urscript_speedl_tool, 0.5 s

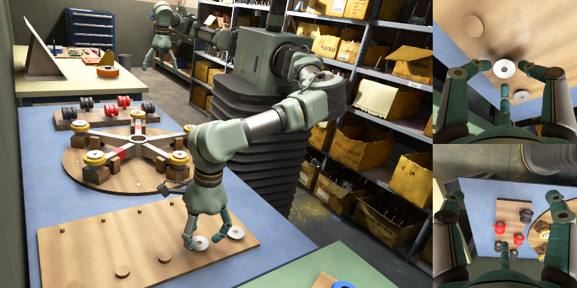R -225 301 1419, 0 100 0, 10 0 -99, 142, tips 0 -82 147, 71 41 147, -71 41 147. L 22 481 529, 0 100 0, -51 0 86, 53, tips 0 35 147, 30 -18 147, -30 -17 147. Base. Camera 523, 5 42 91, 99 -12 0

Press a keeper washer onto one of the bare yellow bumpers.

speedl(in_tool([0.000, 0.000, 0.000, 0.00, 0.00, 0.00]), a=5) # right
rq_move(0) # right
set_thumb([0.000, 0.000, 0.000]) # right
set_index([0.000, 0.000, 0.000]) # right
set_middle([0.000, 0.000, 0.000]) # right
speedl(in_tool([0.000, 0.001, 0.019, 0.00, 0.00, 0.00]), a=5) # left
rq_move(207) # left
set_thumb([0.000, -0.019, -0.004]) # left
set_index([-0.021, 0.011, -0.007]) # left
set_middle([0.022, 0.013, -0.007]) # left
set_base([0.000, 0.000, 0.000])
